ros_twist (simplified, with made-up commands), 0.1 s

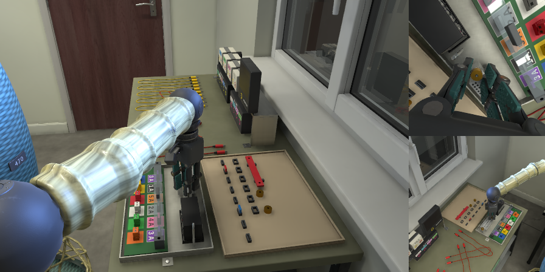R 633 73 52, -1 0 -100, -84 55 1, 26. Base. Camera 804 -604 620, -15 84 -51, 98 18 0

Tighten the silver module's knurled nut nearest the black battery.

twist: {linear: {x: 0.000, y: 0.000, z: 0.000}, angular: {x: 0.00, y: 0.00, z: 0.00}}
gripper: {position: 0.000}
cmd_vel: {linear: {x: 0.000, y: 0.000}, angular: {z: 0.00}}
